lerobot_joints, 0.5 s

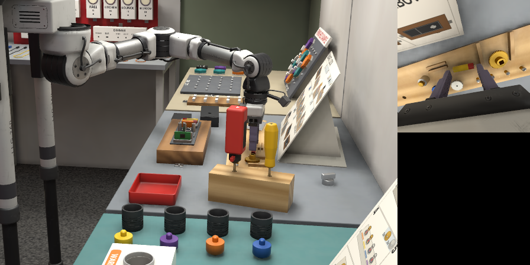R joints -60 95 94 100 -94 -85 -35, 749 91 909, 1 1 -100, -9 -100 -1, 56. Torso joints 648. Base. Camera 719 -1506 1405, -8 96 -28, 100 9 2
{"j1.pos": -59.9, "j2.pos": 95.2, "j3.pos": 93.9, "j4.pos": 100.3, "j5.pos": -93.7, "j6.pos": -85.4, "j7.pos": -35.0, "grip.pos": 51, "t1.pos": 648.4, "forward.pos": 0.0, "left.pos": 0.0, "turn_left.pos": 0.0}

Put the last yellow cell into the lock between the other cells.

{"j1.pos": -59.7, "j2.pos": 94.2, "j3.pos": 94.6, "j4.pos": 100.2, "j5.pos": -92.6, "j6.pos": -84.8, "j7.pos": -35.1, "grip.pos": 15, "t1.pos": 648.5, "forward.pos": -0.1, "left.pos": 0.0, "turn_left.pos": 0.0}
